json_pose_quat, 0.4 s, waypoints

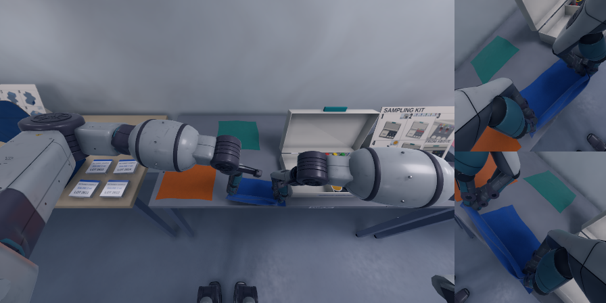R 399 -220 52, -36 -8 -93, 91 20 -37, 0, tips 21 46 153, 31 61 155, 6 60 154. L 413 -22 91, -38 12 -91, -87 27 40, 0, tips 21 -52 153, 30 -62 155, 5 -59 154. Base. Head 0 50. Camera 134 0 671, 64 0 -77, 0 -100 0
{"right": {"position": [0.399, -0.220, 0.052], "rotation": [0.118, -0.614, -0.767, 0.147], "gripper": 0.000, "thumb": [0.021, 0.046, 0.153], "index": [0.031, 0.061, 0.155], "middle": [0.006, 0.060, 0.154]}, "left": {"position": [0.413, -0.022, 0.091], "rotation": [0.122, 0.579, -0.789, -0.166], "gripper": 0.000, "thumb": [0.021, -0.052, 0.153], "index": [0.030, -0.062, 0.155], "middle": [0.005, -0.059, 0.154]}, "base": [0.000, 0.000, 0.000], "head": [0.000, 0.873]}

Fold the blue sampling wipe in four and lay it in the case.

{"right": {"position": [0.400, -0.220, 0.056], "thumb": [0.025, 0.077, 0.141], "index": [0.029, 0.043, 0.146], "middle": [0.007, 0.051, 0.148]}, "left": {"position": [0.413, -0.022, 0.096], "thumb": [0.025, -0.083, 0.140], "index": [0.028, -0.041, 0.145], "middle": [0.007, -0.051, 0.149]}, "head": [-0.002, 0.873]}
